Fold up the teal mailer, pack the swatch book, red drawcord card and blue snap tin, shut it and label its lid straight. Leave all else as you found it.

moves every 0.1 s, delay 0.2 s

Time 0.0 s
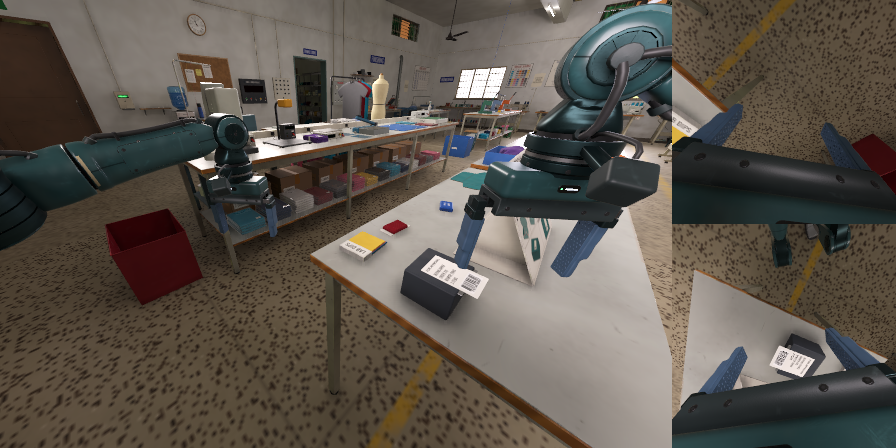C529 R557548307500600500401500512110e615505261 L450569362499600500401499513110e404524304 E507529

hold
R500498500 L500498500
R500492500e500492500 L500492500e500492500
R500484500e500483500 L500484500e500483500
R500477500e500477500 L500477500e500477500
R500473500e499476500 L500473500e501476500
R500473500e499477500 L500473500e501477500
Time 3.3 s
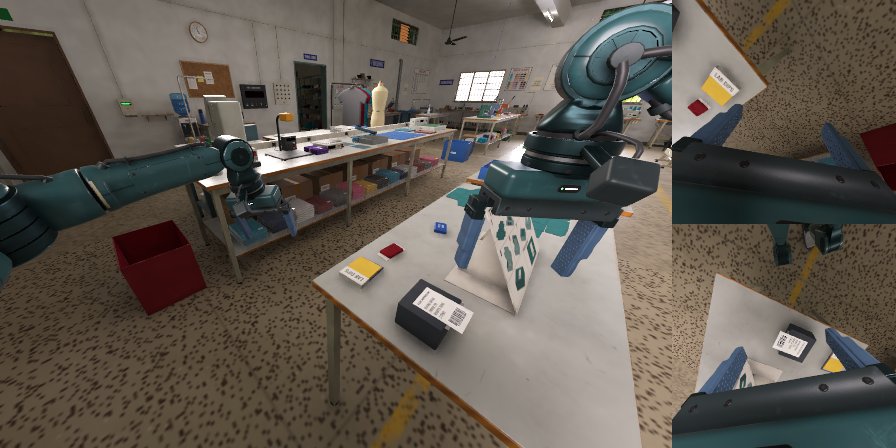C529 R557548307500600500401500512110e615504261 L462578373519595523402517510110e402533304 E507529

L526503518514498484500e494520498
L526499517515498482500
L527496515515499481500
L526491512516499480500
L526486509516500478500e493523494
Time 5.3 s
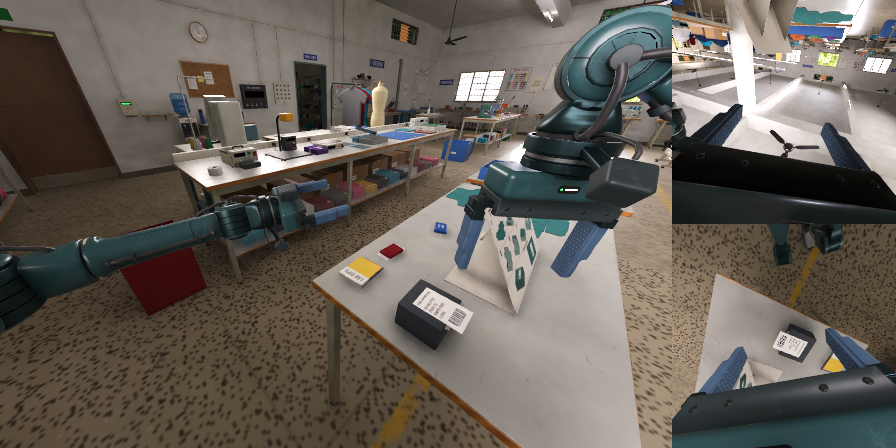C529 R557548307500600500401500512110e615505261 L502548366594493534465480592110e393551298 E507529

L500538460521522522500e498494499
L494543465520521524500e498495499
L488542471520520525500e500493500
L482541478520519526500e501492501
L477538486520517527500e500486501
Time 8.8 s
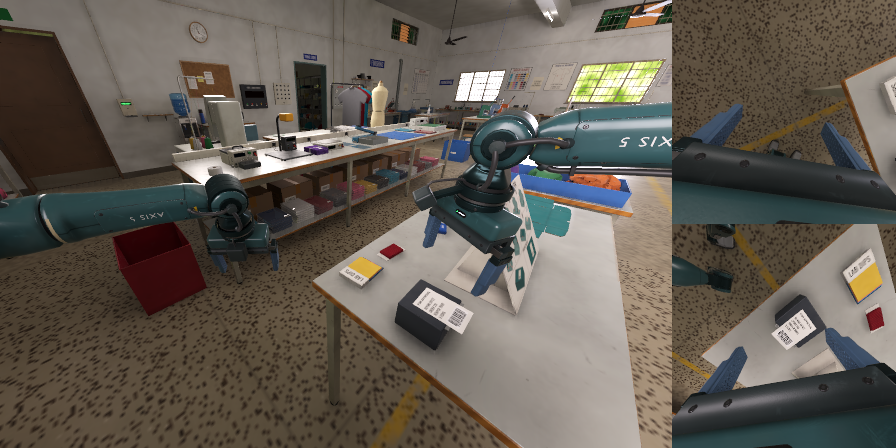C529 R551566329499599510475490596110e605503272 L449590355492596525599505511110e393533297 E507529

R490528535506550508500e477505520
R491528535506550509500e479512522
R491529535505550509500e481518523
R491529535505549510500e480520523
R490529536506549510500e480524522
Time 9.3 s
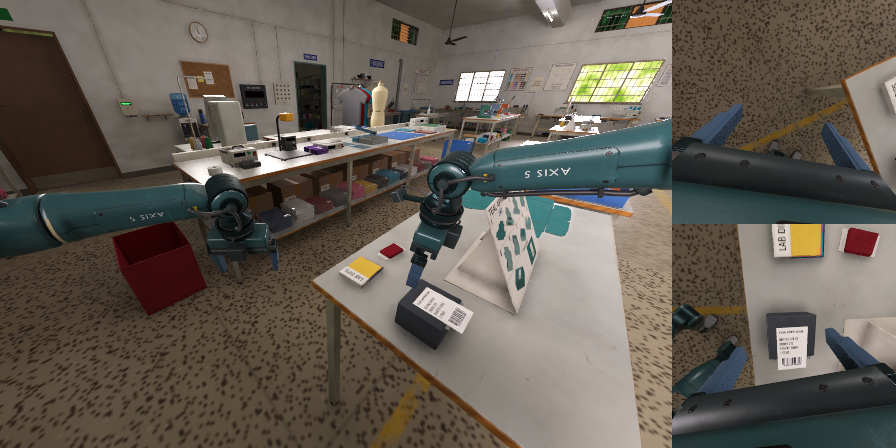C529 R546581348500598519561485577110e594506283 L449590355492596525599505511110e393533297 E507529

R491527533506546510500
R494517521504529507500
R498506508502511503500
R500500501
hold
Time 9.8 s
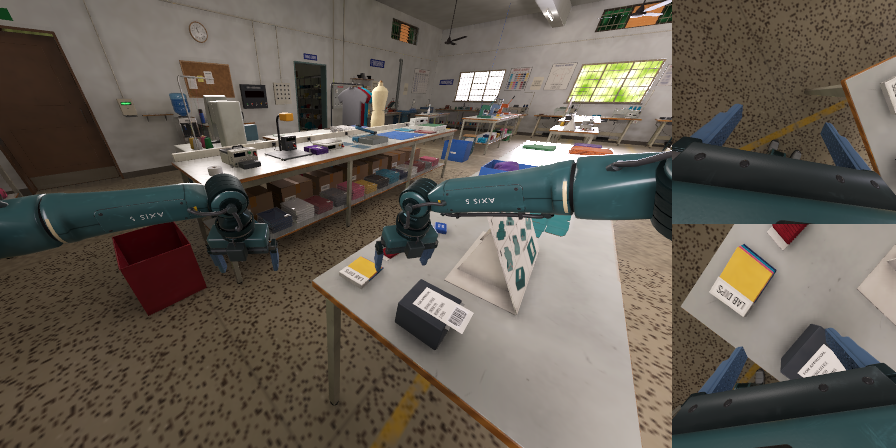C529 R542594364502597525599495510110e584516293 L449590355492596525599505511110e393533297 E507529

hold
B503502501
B508505503
B515509506
B522512509
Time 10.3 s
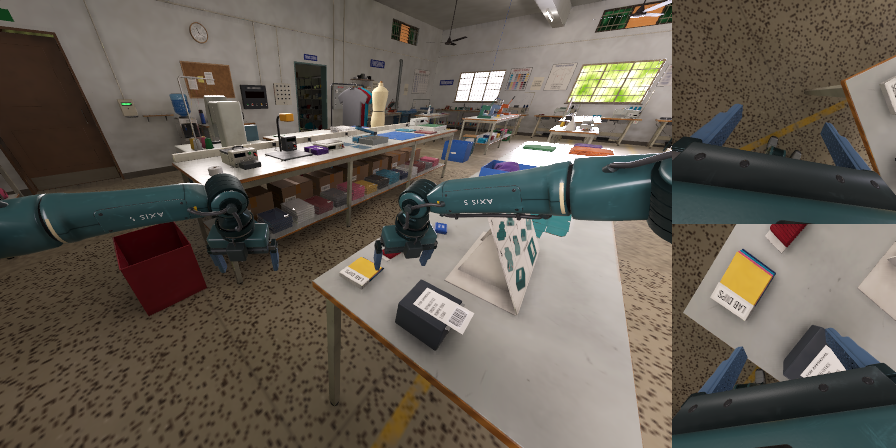C529 R542594364502596526600495509110e583516294 L449590355492596525599505511110e392533298 E507529

B528516511
B533519513
B538522515
B543525517
B548528519
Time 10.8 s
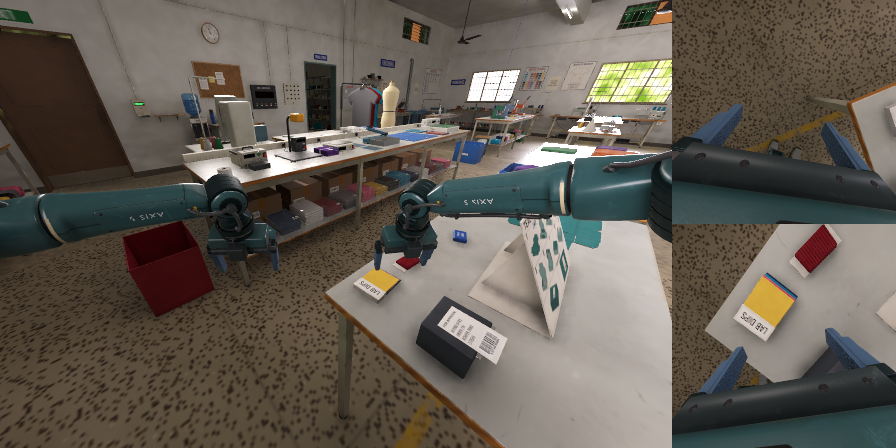C529 R542594364502596526600495509110e584516294 L449590355492596525599505511110e393533297 E507529

B552531520
B555533522
B558535523
B561536524
B563537525
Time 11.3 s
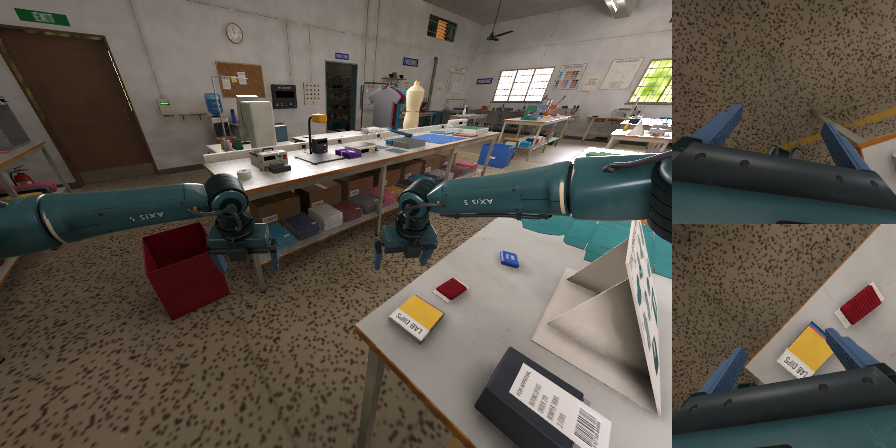C529 R542594364502596526600495509110e585516290 L449590355492596525599505511110e395533295 E507529

B564538525
B564538526
B564538526
B564538526
B563538525
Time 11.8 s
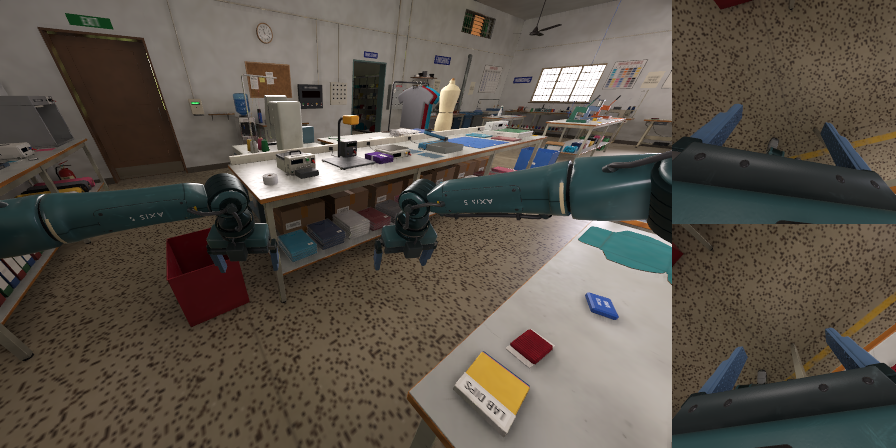C529 R542594364502597526600495509110e586516289 L449590355492596525599505511110e395533295 E507529

B561537524
B558535523
B555532522
B552530520
B548528519
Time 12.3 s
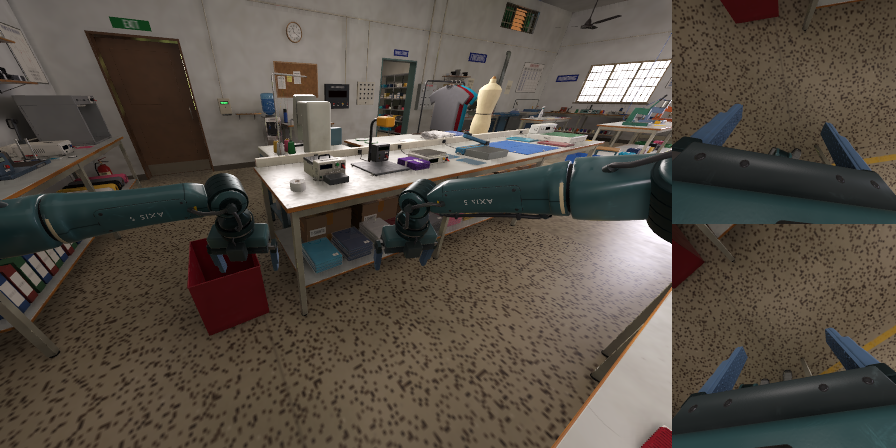C529 R542594364502597526600495509110e585516290 L449590355492596525599505511110e395533295 E507529

B543526517
B539523515
B534519513
B528516511
B521512509
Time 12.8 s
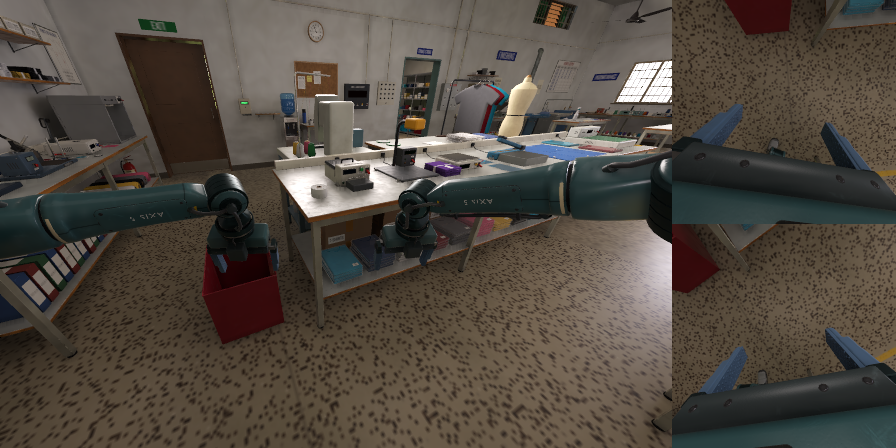C529 R542594364502597526600495509110e585516291 L449590355492596525599505511110e394533296 E507529

B515509506
B509505504
B505502501
B505500495
B512499487
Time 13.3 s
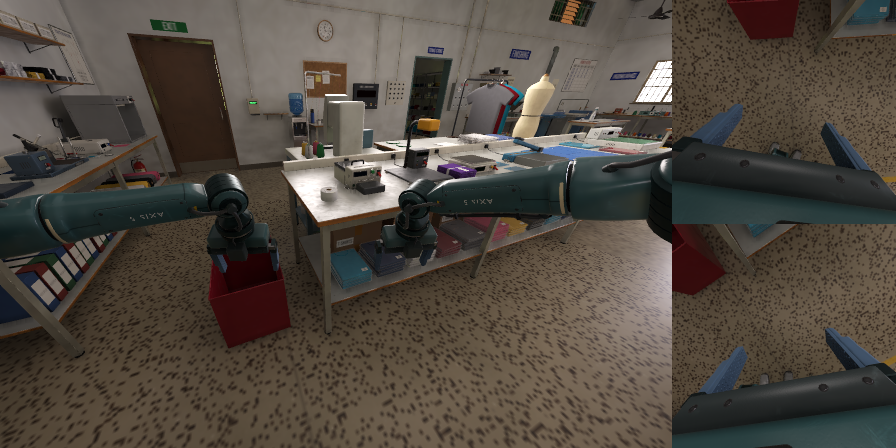C529 R542594364502597526600495509110e584516293 L449590355492596525599505511110e393533297 E507529

B520499478
B529498470
B536497462
B543497455
B549496448
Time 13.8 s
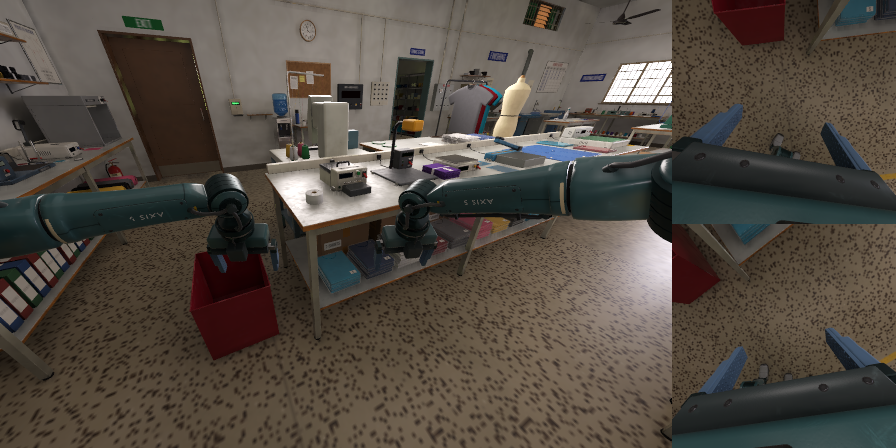C529 R542594364502596526600495509110e582516293 L449590355492596525599505511110e391533294 E507529

B555495442
B560494436
L501500501 B564493432
B568492428
B571492425
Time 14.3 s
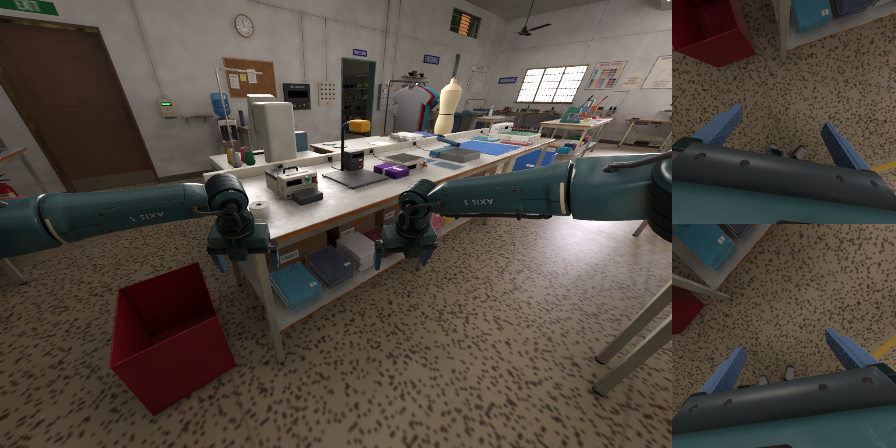C529 R542594364502596526600495509110e581516292 L449590355492596525599505511110e390533291 E507529

B572492422
B573491421
B573491421
B573491422
B571492424
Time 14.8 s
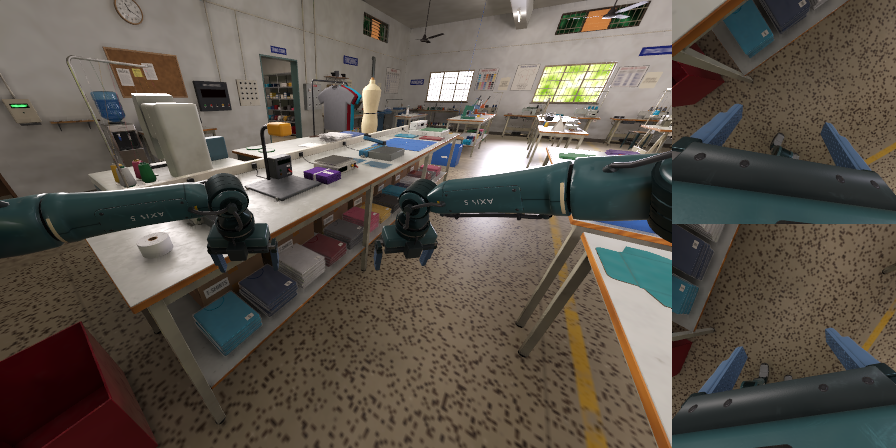C529 R542594364502596526600495509110e581516292 L449590355492596525599505511110e390533290 E507529

B569493427
B566493430
B562493434
B557494439
B551495445
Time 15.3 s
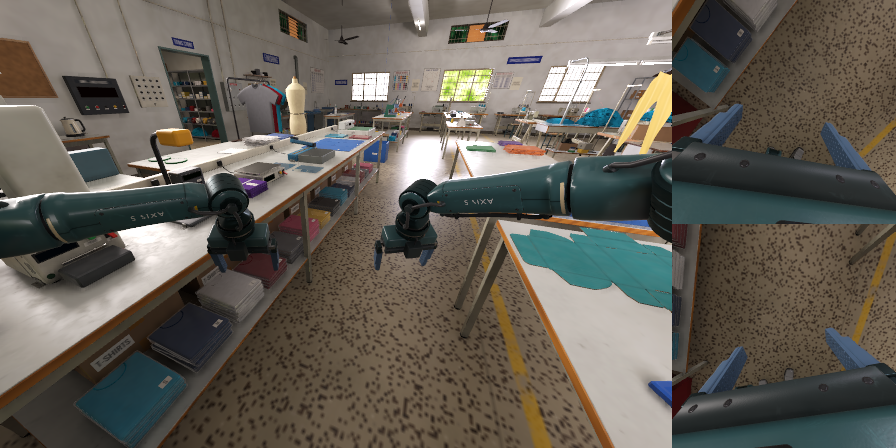C529 R542594364502597526600495509110e581516292 L449590355492597525599505511110e390533291 E507529

B545496452
B539497459
B532498466
B524499474
B516499482
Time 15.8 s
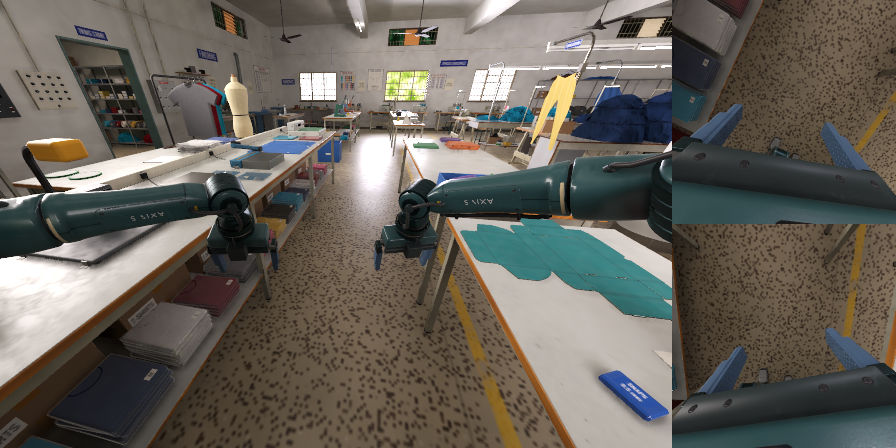C529 R542594364502597526600495509110e582516293 L449590355492596525599505511110e391533294 E507529

B508500491
B503500497
B502502498
B503504495
B506507492
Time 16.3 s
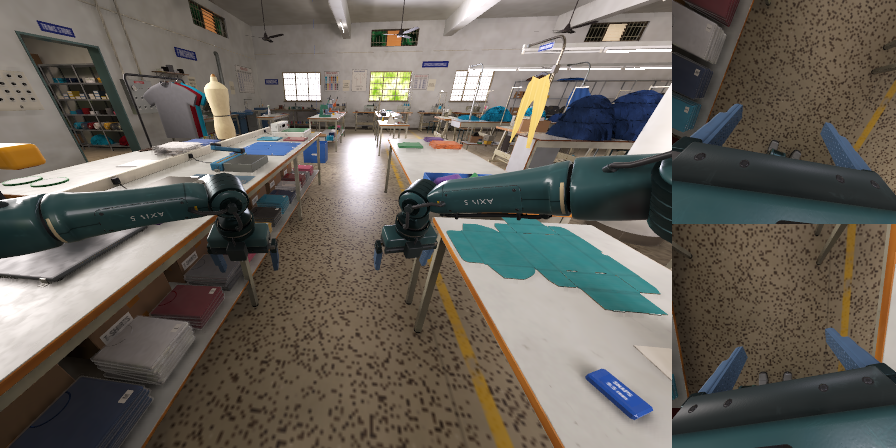C529 R542594364502597526600495509110e584516294 L449590355492596525599505511110e393533297 E507529

B508509490
B510511487
B511513484
B512515482
B514517480
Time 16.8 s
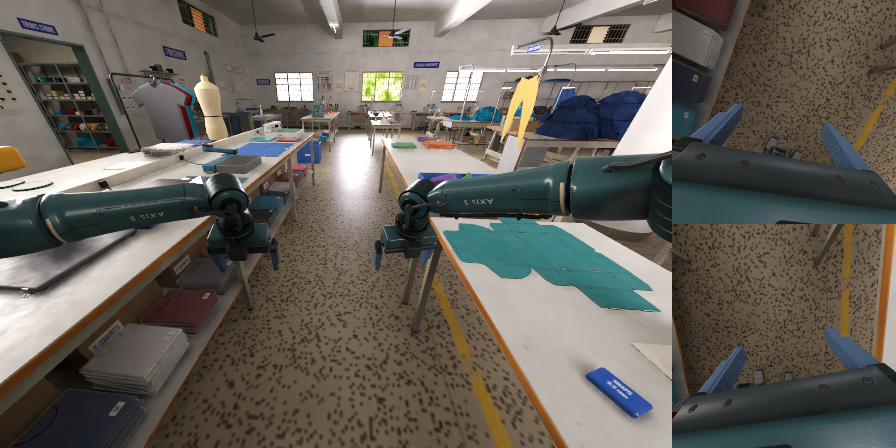C529 R542594364502596526600495509110e584516294 L449590355492596525599505511110e393533296 E507529

B516519478
B518521475
B519523473
B520525471
B522527469
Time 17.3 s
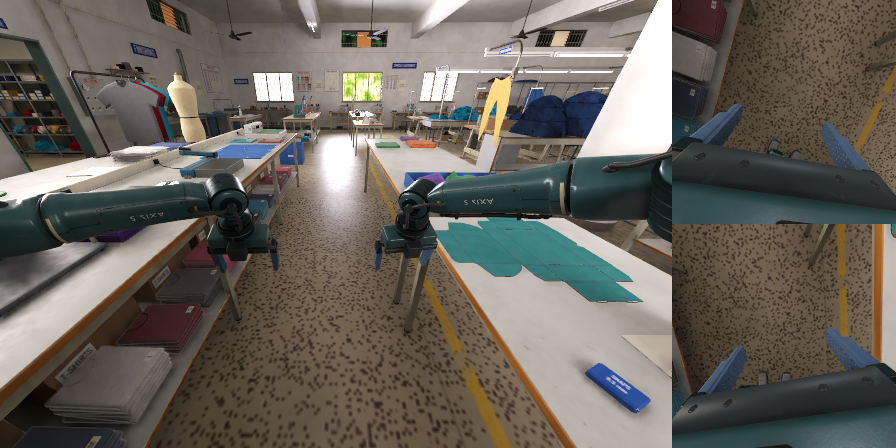C529 R542594364502596526600495509110e584516293 L449590355492596525599505511110e393533295 E507529

B524528467
B525529465
B526531463
B528532461
B529534460
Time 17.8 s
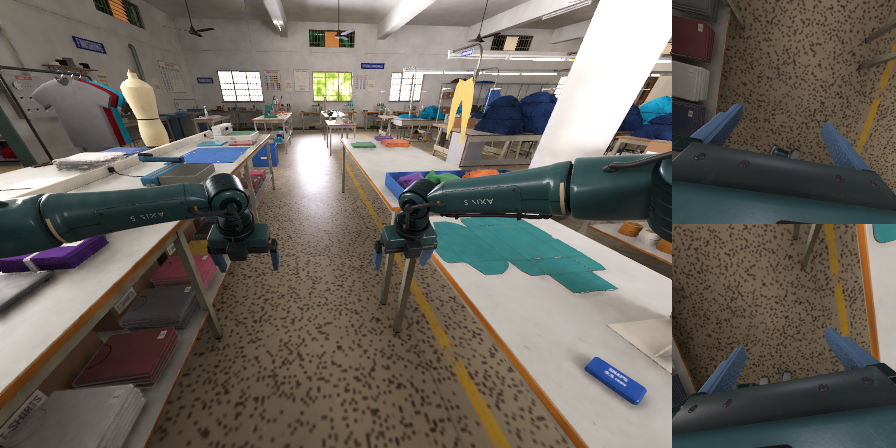C529 R542594364502596526600495509110e584516293 L449590355492596525599505511110e393533294 E507529

B530535459
B530536458
B531536456
B532537455
B534538454
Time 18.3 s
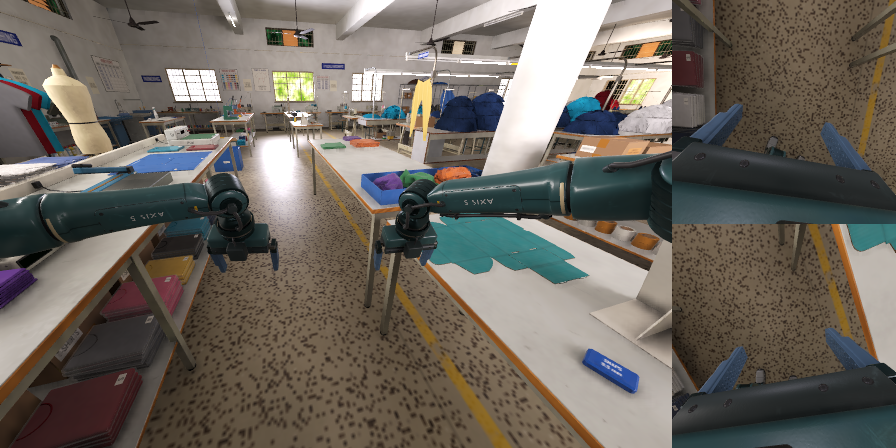C529 R542594364502596526600495509110e584516294 L449590355492596525599505511110e393533297 E507529

B534539453
B535540452
B535540452
B535540452
B535540452
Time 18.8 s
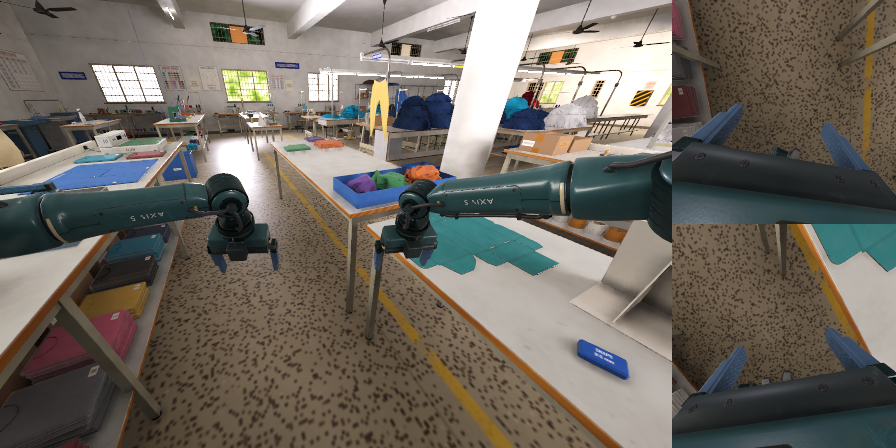C529 R542594364502596526600495509110e584516293 L449590355492596525599505511110e393533293 E507529

B535541451
B535541451
B535540452
B535540452
B535540452
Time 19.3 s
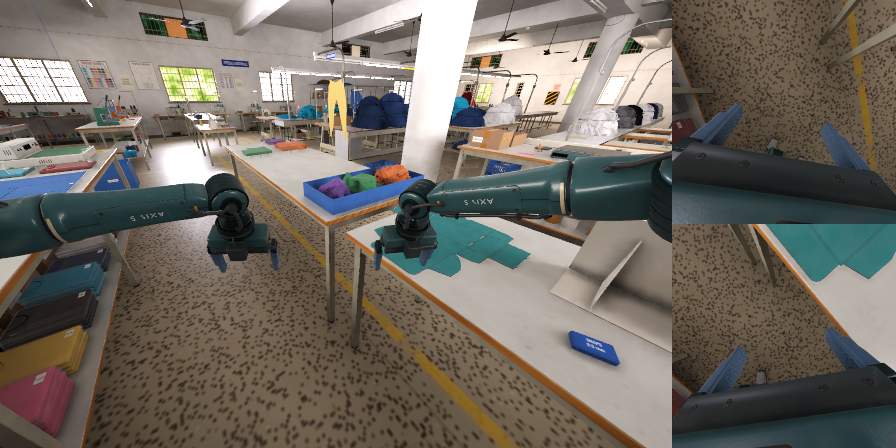C529 R542594364502596526600495509110e584516293 L449590355492596525599505511110e394533293 E507529

B534540453
B533539454
B533538454
B532537455
B532536456
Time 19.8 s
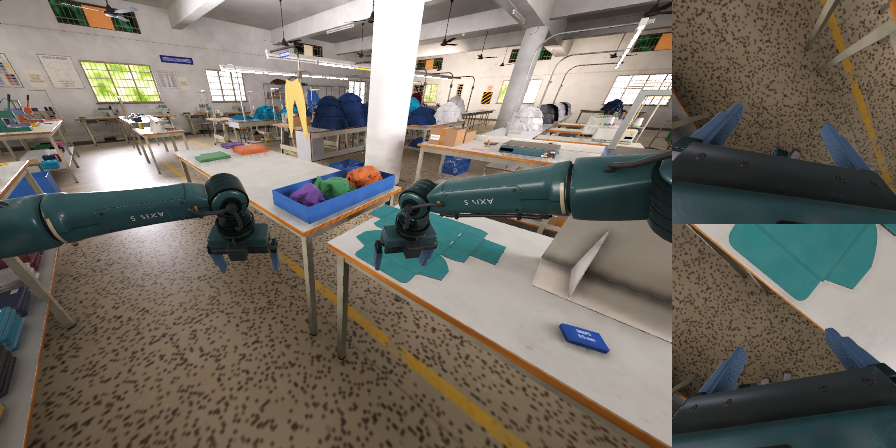C529 R542594364502596526600495509110e584516293 L449590355492596525599505511110e393533294 E507529

B531535458
B529534459
B528533461
B527532462
B526531464
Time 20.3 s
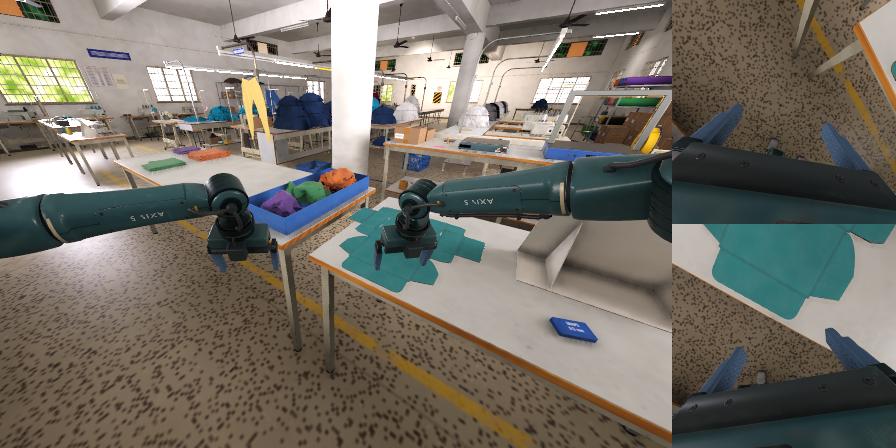C529 R542594364502596526600495509110e584516294 L449590355492596525599505511110e393533297 E507529

B524529465
B523527467
B522526469
B521524472
B519522474
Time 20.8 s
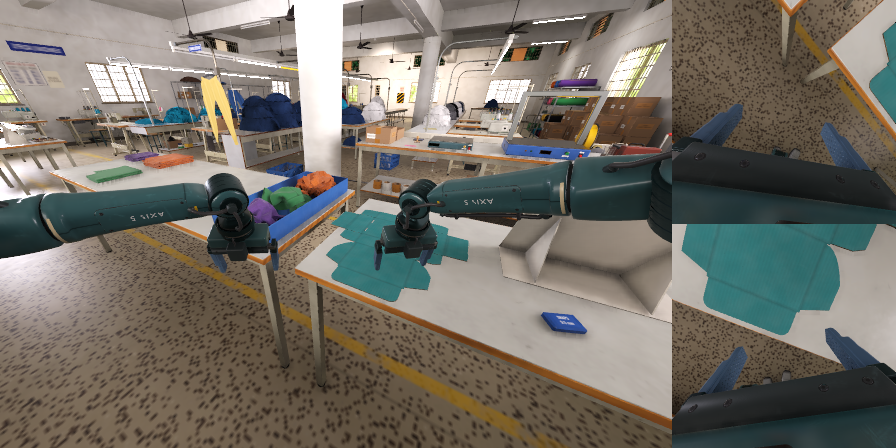C529 R542594364502596526600495509110e584516294 L449590355492596525599505511110e393533297 E507529

B517520476
B515519478
B513517481
B512515483
B510512485
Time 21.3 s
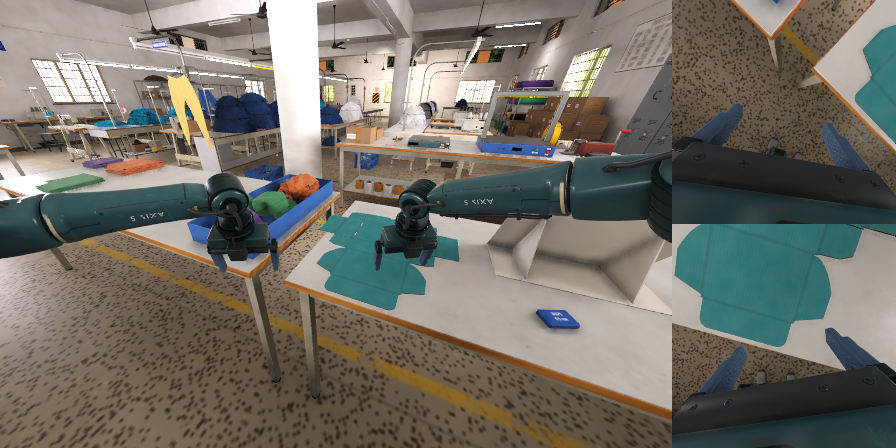C529 R542594364502596526600495509110e584516293 L449590355492596525599505511110e393533296 E507529

B508510488
B506508491
B505506493
B503504496
hold
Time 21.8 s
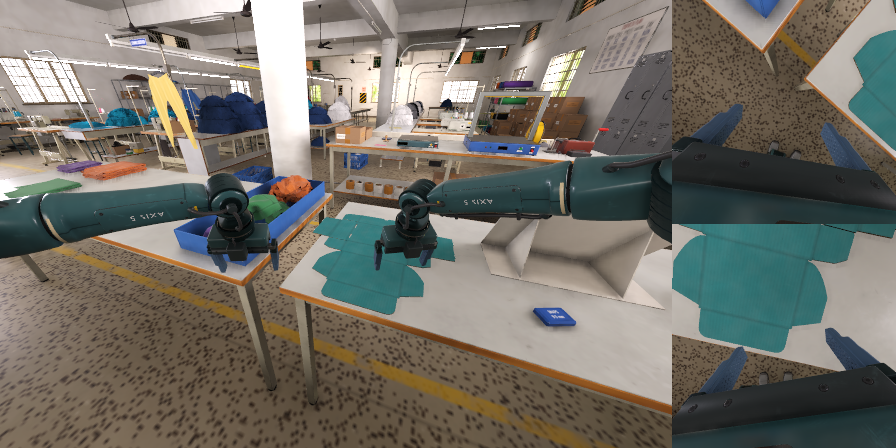C529 R542594364502596526600495509110e584516294 L449590355492596525599505511110e393533297 E507529

hold
hold
hold
hold
hold
E497508
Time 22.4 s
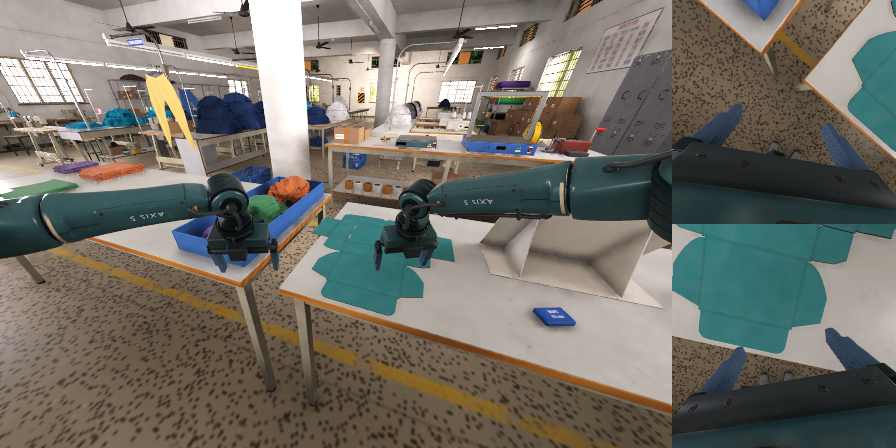C529 R542594364502596526600495509110e584516294 L449590355492596525599505511110e393533297 E507529

E488529
E479552
E474563
E479552
hold
hold
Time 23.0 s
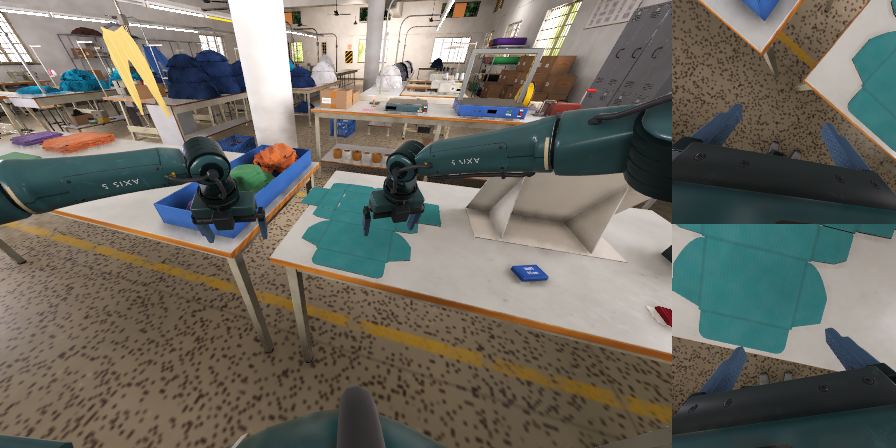C539 R532591368501596526599495515110e579513300 L440587353491596525598505517110e388529291 E504539

hold
hold
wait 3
B502502497
B507507490
B514513480
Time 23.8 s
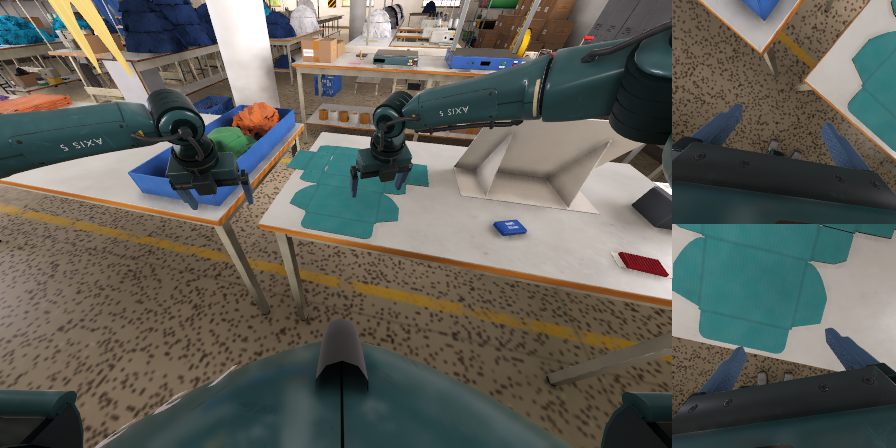C545 R526589370499596526598495520110e576511305 L435584351489596524597505522110e386527287 E501545

B522519470
B528524461
B533528455
B537531449
B540533446
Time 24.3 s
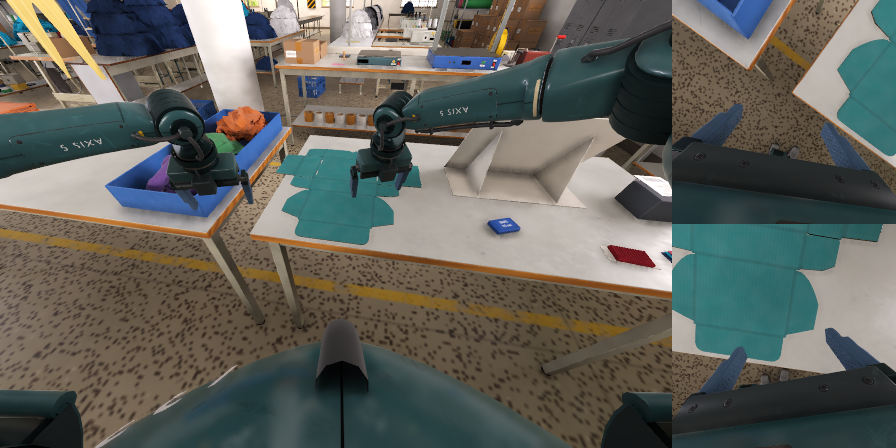C545 R526588370499596526598495520110e576511305 L435584351489596524597505522110e386527287 E501545

B541534444
B541534444
B540533445
B537531449
B533527455
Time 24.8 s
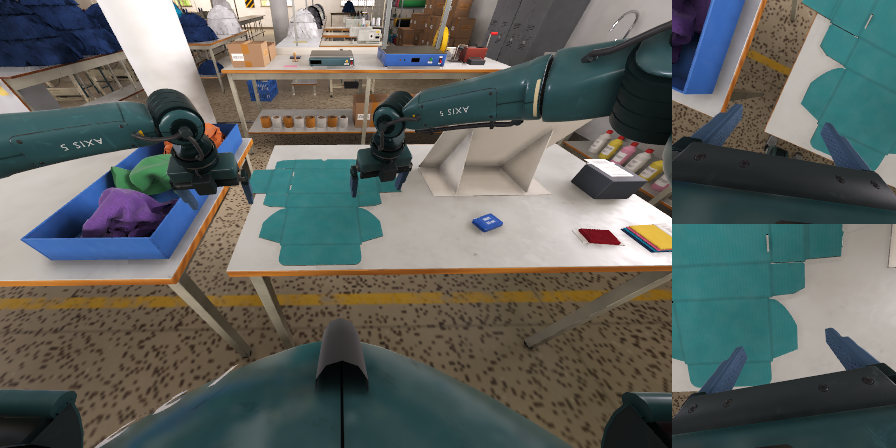C545 R526589370499596526598495520110e576511306 L435584351489596524597505522110e385527292 E501545

B528523461
B522519469
B515514478
B508507489
hold
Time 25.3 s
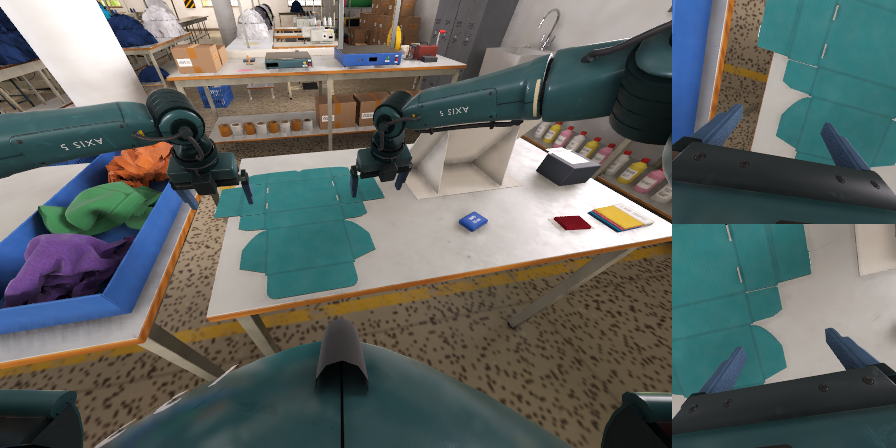C545 R526589370499597526598495520110e576511305 L435585351489597524597505522110e386527287 E501545

hold
hold
hold
hold
hold
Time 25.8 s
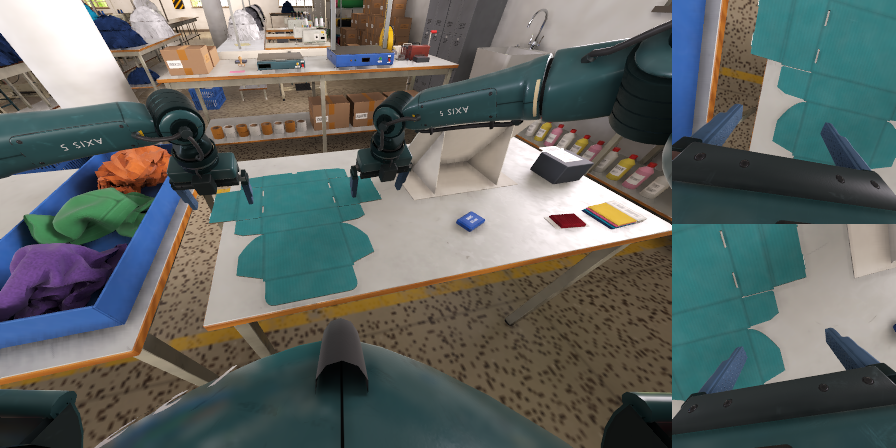C545 R526589370499596526598495520110e576511305 L435584351489596524597505522110e386527287 E501545

R497515503501500500460 L498514502501500500460
R493530507502500500460e494520508 L495528505502500500460
R491538509502500500460e493530511 L493536507502500500460
R491536509503500501460e492526509 L494534508502500500460
R493536508503500501460 L495534506502500501460
R493536507502500500460 L495534506502500501460
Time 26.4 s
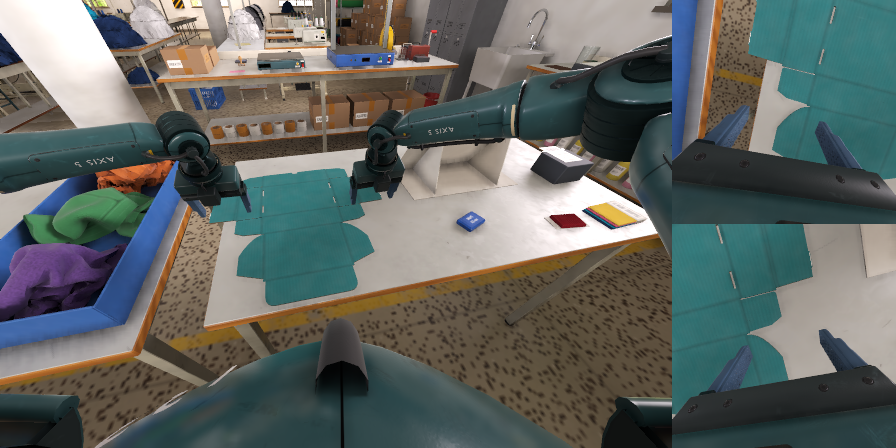C545 R524598373499596528598495520090e574518308 L433594353489596526597505522089e385531287 E501545

R495534505501500500464e494528505 L495534506502499500465
R498530502501500500500e499526503 L495533505
R500524501 L497530503501500500500
R499517500 L499526501
R500509500 L500521500
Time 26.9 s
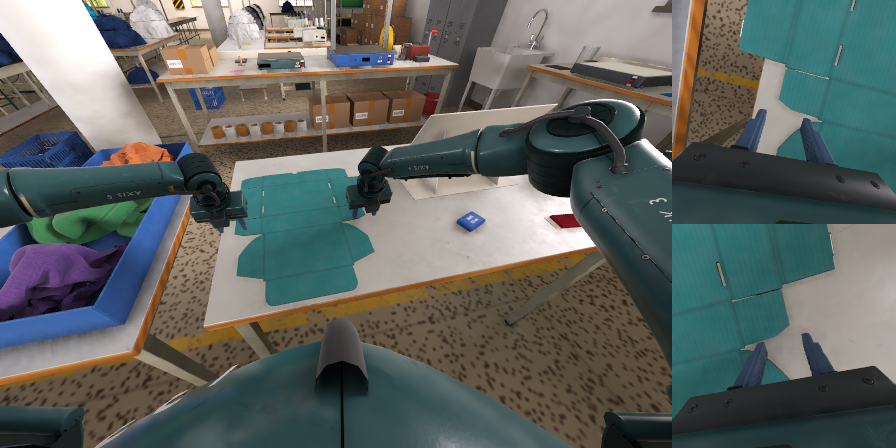C545 R521617376499595531598495519040e569533311 L430613356489595529597505523039e387539290 E501545

L500516500
L500510500
L500504500
hold
hold
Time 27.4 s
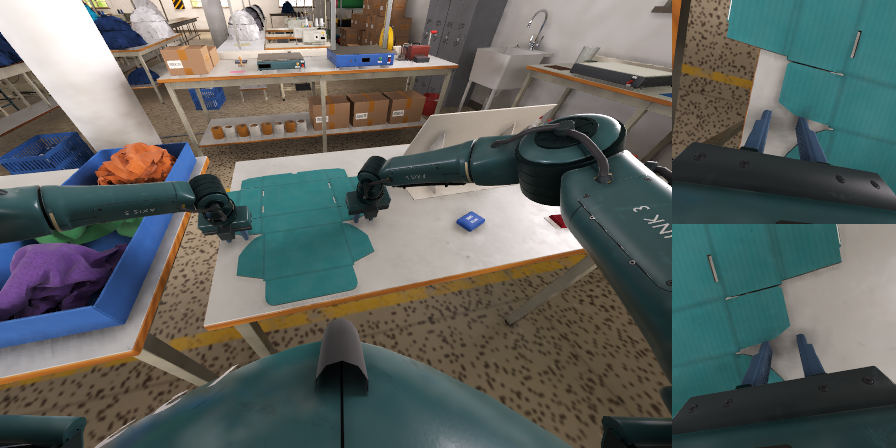C545 R521620376498595532598495519036e569534312 L430621356489595529597505523036e387542291 E501545

R493503499 L507502504
R487501499 L513501506e511499511
R484501494 L519501504e511496511
R489501488 L518501496e507497507
R499501477 L519501481
R508501467e522488496 L517501469
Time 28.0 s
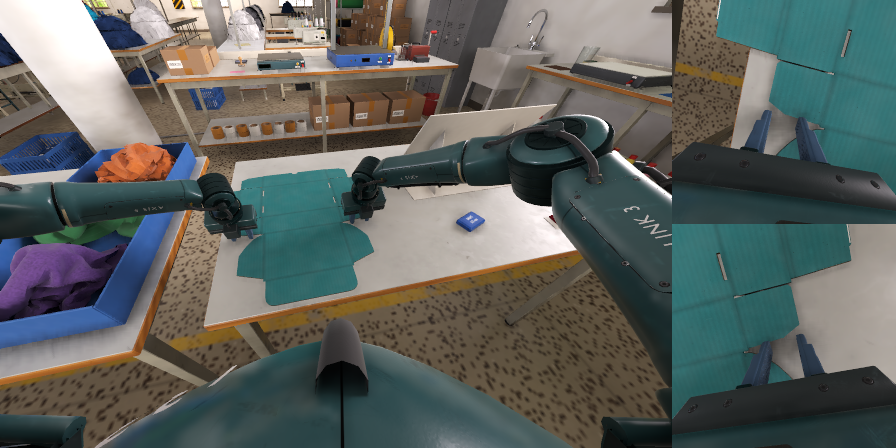C545 R517620375499595532598495519035e566533312 L435621357489595529597505523035e391541294 E501545

R513502462e529491494 L515501463
R514501462 L514502461
R515501462e527493492 L514502462
R515501462e530500491 L514502461
R514501463 L514502462
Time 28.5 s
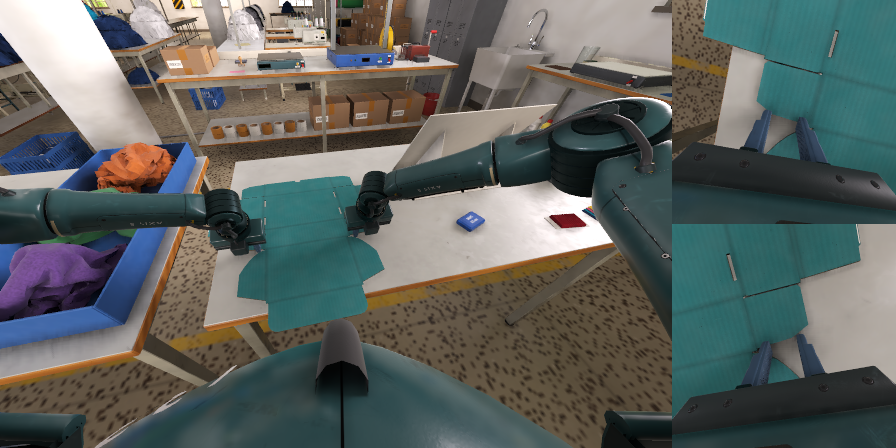C545 R521620358499595532598495519036e579528309 L443621341489595530597504523036e388541291 E501545

R514501464 L515502462
R514500464 L514502463
R513500465 L513502465
R508500478 L508502477
R503501492 L504502490
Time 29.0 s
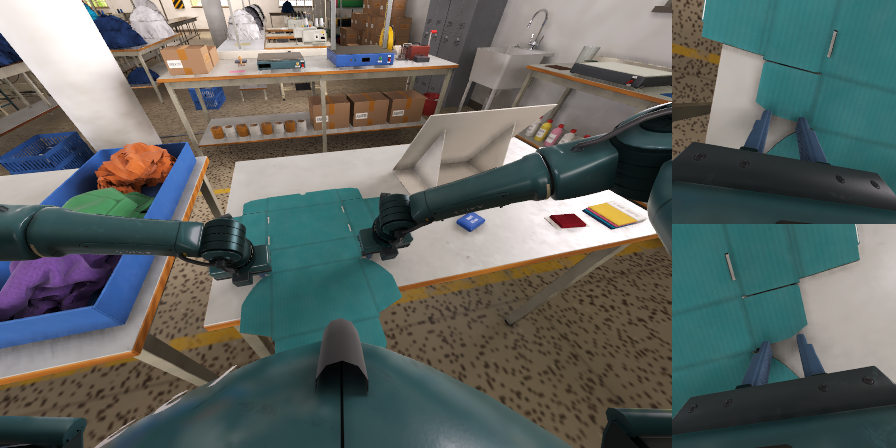C545 R528620340499595532598495519036e590527305 L450621324489595530597504523036e388543290 E501545

hold
L500502499
R501497501499500501494 L499499500498500500540
R506481500496500501500 L496482502495500500540
R512465497494500504500e519478484 L494465508493501499540
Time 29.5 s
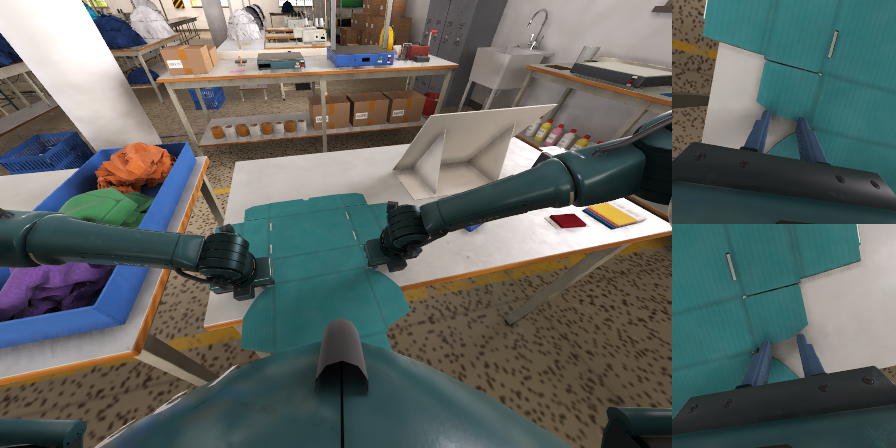C545 R530620335499595531598495519036e592527303 L452621318489595530597504523036e388544291 E501545

R516469481494501513500e542485469 L501469523492501498540
R517484463496503523500e562505453 L511485538492500497540
R518494453497504528500e568520439 L519495548493500497534
R517496451497504530500e563527427 L520498549494500497500
R516497451497503530500e555530416 L519499548495501497500
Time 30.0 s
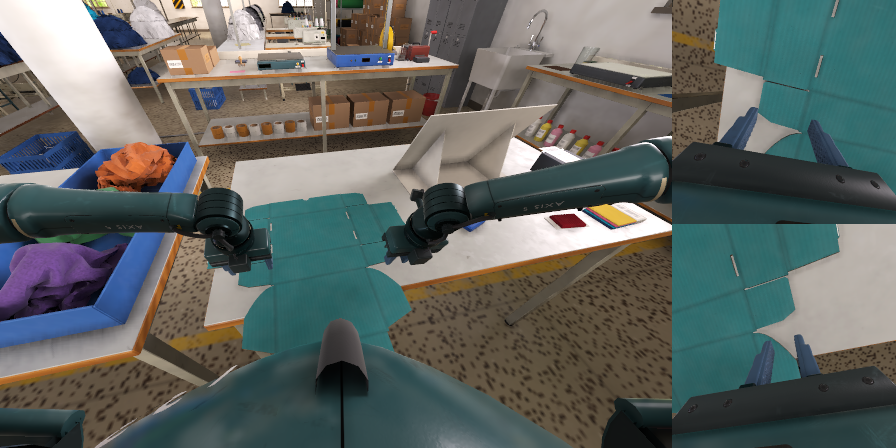C545 R536608327482595524598514517030e609523291 L453610327491598519597504522075e389538292 E501545

R515497453498503530500 L518500547495501497500
R510498464499504527500 L515500539496500498500
R506500476499503522500 L511501529497500498500
R504501482498502519500 L509500524498500498500
R505502483498502519500 L509500523498500499500
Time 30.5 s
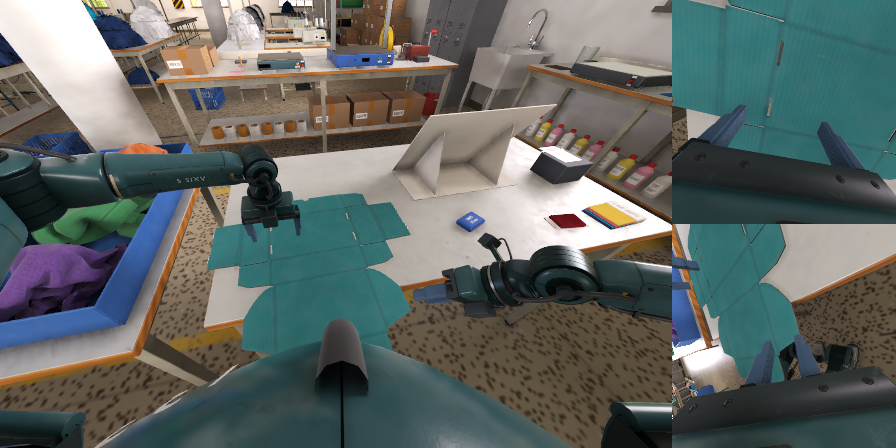C545 R544606304438574524578562510030e634538249 L462610351496600508598502521100e404539304 E501545

R504502486499502518500 L509501522498500499500
R502503490499502517500 L508503521498500499500
R500503491499502517500 L507503520498500499500
R501503491499502517500 L508503520498500499500
R501503491499502518500 L507505518498500499500
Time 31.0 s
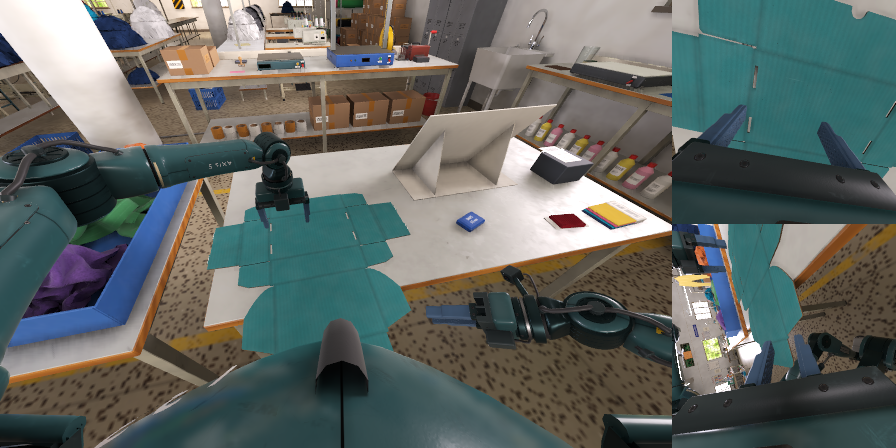C545 R546607296417550525553585505030e635542235 L467611363499600503598501521100e415541309 E501545

R499504491499502521500e499504519 L505512512
R498505491499503524500e497509528 L502518507e512509502
R496508492499503524500e495520531 L501521504500500500500e509509501
R485518493500503520500e491532536 L501520502e507509501
R472528495500503515500e486544536 L501520500e505510501
